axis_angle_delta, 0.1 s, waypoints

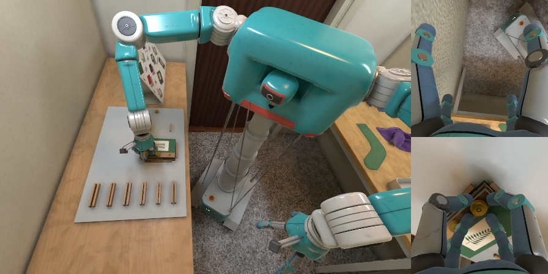R 404 -376 53, 1 -1 -100, -85 -53 0, 29, tips 0 -21 123, 22 0 123, 0 21 123, -21 0 123. L 518 180 298, 0 0 -100, 0 -100 0, 126, tips 0 73 123, 73 0 123, 0 -73 123, -73 0 123. Base. Camera 714 -18 793, -57 -20 -79, -48 87 13

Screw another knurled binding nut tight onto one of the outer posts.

right position: 0.0 0.0 -0.2; rotation: 0.07 0.02 1.00 2.4; gripper: 2.8; thumb: 0.0 0.0 0.0; middle: 0.0 0.0 0.0; ring: 0.0 0.0 0.0
left position: 0.0 -0.1 0.0; rotation: -0.06 -0.99 0.13 0.1
base: 0.0 0.0 0.0
